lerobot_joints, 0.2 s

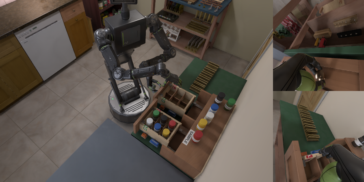R joints 65 3 -56 73 61 -74 -12, 533 100 161, 0 -1 -100, 39 92 -1, 96, tips 15 -12 123, 21 106 124, 4 106 125, -13 107 122, -28 104 102. L joints 39 19 -81 112 -21 -87 -52, 476 44 92, 91 42 0, -28 59 76, 22, tips 16 -33 125, 23 -72 126, 3 -68 123, -10 -40 66, -21 -39 60. Torso joints 457. Base. Camera 1153 -557 1213, -53 30 -79, 50 86 -1
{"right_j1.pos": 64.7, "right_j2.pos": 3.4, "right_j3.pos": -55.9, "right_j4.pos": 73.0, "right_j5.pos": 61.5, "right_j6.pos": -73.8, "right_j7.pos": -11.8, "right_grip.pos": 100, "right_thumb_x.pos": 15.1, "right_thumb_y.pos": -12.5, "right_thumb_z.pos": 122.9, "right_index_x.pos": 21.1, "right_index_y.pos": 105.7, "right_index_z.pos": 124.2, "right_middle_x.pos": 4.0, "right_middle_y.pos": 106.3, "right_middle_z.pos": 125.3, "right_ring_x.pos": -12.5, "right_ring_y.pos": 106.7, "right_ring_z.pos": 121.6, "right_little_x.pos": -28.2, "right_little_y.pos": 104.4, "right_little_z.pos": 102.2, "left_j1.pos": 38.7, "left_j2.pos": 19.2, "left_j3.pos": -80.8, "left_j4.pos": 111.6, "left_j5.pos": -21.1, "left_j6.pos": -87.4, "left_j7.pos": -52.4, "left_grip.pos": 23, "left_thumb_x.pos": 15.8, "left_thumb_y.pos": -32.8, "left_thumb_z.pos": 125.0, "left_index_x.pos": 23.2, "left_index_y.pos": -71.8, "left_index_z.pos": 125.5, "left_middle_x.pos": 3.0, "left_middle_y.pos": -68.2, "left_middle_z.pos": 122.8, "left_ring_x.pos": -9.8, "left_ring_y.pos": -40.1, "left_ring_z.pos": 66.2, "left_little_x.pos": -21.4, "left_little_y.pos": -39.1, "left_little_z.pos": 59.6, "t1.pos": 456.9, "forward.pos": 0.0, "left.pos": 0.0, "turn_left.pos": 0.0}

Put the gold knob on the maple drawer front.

{"right_j1.pos": 64.1, "right_j2.pos": 3.7, "right_j3.pos": -55.9, "right_j4.pos": 73.3, "right_j5.pos": 61.4, "right_j6.pos": -73.2, "right_j7.pos": -11.9, "right_grip.pos": 100, "right_thumb_x.pos": 17.1, "right_thumb_y.pos": -9.5, "right_thumb_z.pos": 123.9, "right_index_x.pos": 21.1, "right_index_y.pos": 105.6, "right_index_z.pos": 124.3, "right_middle_x.pos": 3.9, "right_middle_y.pos": 106.3, "right_middle_z.pos": 125.3, "right_ring_x.pos": -12.6, "right_ring_y.pos": 106.7, "right_ring_z.pos": 121.6, "right_little_x.pos": -28.2, "right_little_y.pos": 104.3, "right_little_z.pos": 102.2, "left_j1.pos": 43.2, "left_j2.pos": 13.9, "left_j3.pos": -81.6, "left_j4.pos": 107.4, "left_j5.pos": -12.1, "left_j6.pos": -98.7, "left_j7.pos": -67.0, "left_grip.pos": 8, "left_thumb_x.pos": 14.5, "left_thumb_y.pos": -43.5, "left_thumb_z.pos": 122.0, "left_index_x.pos": 22.2, "left_index_y.pos": -64.9, "left_index_z.pos": 124.3, "left_middle_x.pos": 3.6, "left_middle_y.pos": -63.6, "left_middle_z.pos": 122.2, "left_ring_x.pos": -9.8, "left_ring_y.pos": -40.2, "left_ring_z.pos": 65.8, "left_little_x.pos": -21.3, "left_little_y.pos": -39.1, "left_little_z.pos": 59.7, "t1.pos": 456.9, "forward.pos": 0.0, "left.pos": 0.0, "turn_left.pos": 0.0}
